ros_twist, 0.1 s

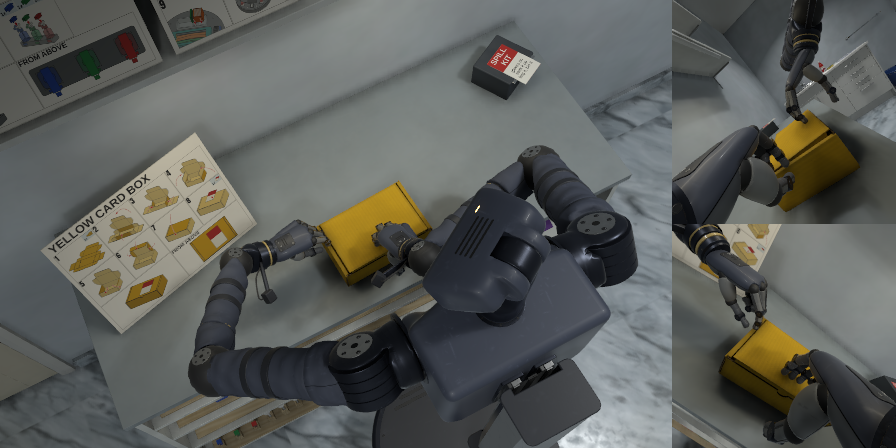R 368 31 941, 3 5 -100, 100 5 4, 71, tips 15 4 124, 21 89 126, 4 91 125, -12 90 122, -27 91 108. L 470 154 923, 0 -55 -84, -4 83 -55, 1, tips 16 -37 122, 16 -61 124, 6 -43 69, -10 -41 61, -21 -40 55. Base. Camera -202 301 2530, 40 -11 -91, -45 -89 -9

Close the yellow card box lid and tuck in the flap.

right_twist: {linear: {x: -0.010, y: 0.006, z: -0.026}, angular: {x: 0.00, y: 0.09, z: 0.00}}
right_gripper: {position: 0.069}
right_thumb: {thumb_x: 0.000, thumb_y: 0.000, thumb_z: 0.000}
right_index: {index_x: 0.000, index_y: 0.000, index_z: 0.000}
right_middle: {middle_x: 0.000, middle_y: 0.000, middle_z: 0.000}
right_ring: {ring_x: 0.000, ring_y: 0.000, ring_z: 0.000}
right_little: {little_x: 0.000, little_y: 0.000, little_z: 0.000}
left_twist: {linear: {x: 0.000, y: 0.000, z: 0.000}, angular: {x: 0.00, y: 0.00, z: 0.00}}
left_gripper: {position: 0.000}
left_thumb: {thumb_x: 0.000, thumb_y: 0.000, thumb_z: 0.000}
left_index: {index_x: 0.000, index_y: 0.000, index_z: 0.000}
left_middle: {middle_x: 0.000, middle_y: 0.000, middle_z: 0.000}
left_ring: {ring_x: 0.000, ring_y: 0.000, ring_z: 0.000}
left_little: {little_x: 0.000, little_y: 0.000, little_z: 0.000}
cmd_vel: {linear: {x: 0.000, y: 0.000}, angular: {z: 0.00}}
